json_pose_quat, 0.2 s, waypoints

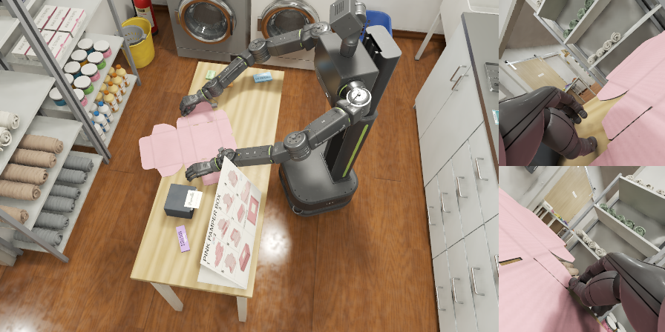R 765 -163 6, 50 6 -86, 86 11 50, 0, tips 29 47 98, 18 49 106, 4 29 80, -8 27 82, -16 28 83. L 784 210 22, 49 -2 -87, -87 5 -50, 29, tips 13 -19 104, 18 -61 105, 3 -61 105, -10 -61 102, -23 -63 92. Base. Camera 759 1056 1448, -14 -50 -86, -97 25 1
{"right": {"position": [0.765, -0.163, 0.006], "rotation": [0.172, 0.638, 0.725, 0.195], "gripper": 0.000, "thumb": [0.029, 0.047, 0.098], "index": [0.018, 0.049, 0.106], "middle": [0.004, 0.029, 0.080], "ring": [-0.008, 0.027, 0.082], "little": [-0.016, 0.028, 0.083]}, "left": {"position": [0.784, 0.210, 0.022], "rotation": [0.178, -0.665, 0.701, -0.185], "gripper": 0.029, "thumb": [0.013, -0.019, 0.104], "index": [0.018, -0.061, 0.105], "middle": [0.003, -0.061, 0.105], "ring": [-0.010, -0.061, 0.102], "little": [-0.023, -0.063, 0.092]}, "base": [0.000, 0.000, 0.000]}

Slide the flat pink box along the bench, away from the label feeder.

{"right": {"position": [0.744, -0.156, 0.005], "rotation": [0.172, 0.638, 0.725, 0.194], "index": [0.017, 0.045, 0.104], "middle": [0.004, 0.024, 0.071], "ring": [-0.007, 0.022, 0.073], "little": [-0.014, 0.027, 0.081]}, "left": {"position": [0.765, 0.200, 0.019], "rotation": [0.176, -0.665, 0.702, -0.184], "gripper": 0.031, "thumb": [0.013, -0.017, 0.105], "little": [-0.023, -0.062, 0.092]}}
